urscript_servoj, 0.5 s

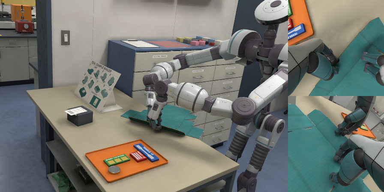R joints 46 62 -49 98 87 -52 -38, 625 -327 25, 0 0 -100, 53 85 0, 40, tips 21 28 153, 30 90 154, 6 88 154. L joints 69 4 -67 74 50 -97 76, 654 -185 51, -54 -14 -83, -80 -22 56, 0, tips 23 -61 149, 30 -80 153, 5 -75 153. Torso joints 547. Base. Camera 1571 1038 759, -51 -79 -33, -85 51 9
servoj([0.8079, 1.0746, -0.8599, 1.7116, 1.5211, -0.9038, -0.6559]) # right
rq_move(169) # right
set_thumb([0.021, 0.028, 0.153]) # right
set_index([0.030, 0.090, 0.154]) # right
set_middle([0.006, 0.088, 0.154]) # right
servoj([1.2069, 0.0683, -1.1727, 1.2871, 0.8699, -1.6961, 1.3198]) # left
rq_move(255) # left
set_thumb([0.023, -0.061, 0.149]) # left
set_index([0.030, -0.080, 0.153]) # left
set_middle([0.005, -0.075, 0.153]) # left
set_torso([0.547])
set_base([0.000, 0.000, 0.0000])

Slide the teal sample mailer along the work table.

servoj([0.8171, 1.0845, -0.8497, 1.7273, 1.5282, -0.9180, -0.6446]) # right
rq_move(84) # right
set_thumb([0.021, 0.006, 0.153]) # right
set_index([0.030, 0.110, 0.154]) # right
set_middle([0.006, 0.109, 0.155]) # right
servoj([1.2272, 0.0646, -1.1687, 1.2230, 0.8808, -1.6676, 1.2261]) # left
set_thumb([0.026, -0.085, 0.136]) # left
set_index([0.029, -0.062, 0.147]) # left
set_middle([0.006, -0.065, 0.149]) # left
set_base([0.000, 0.000, 0.0001])
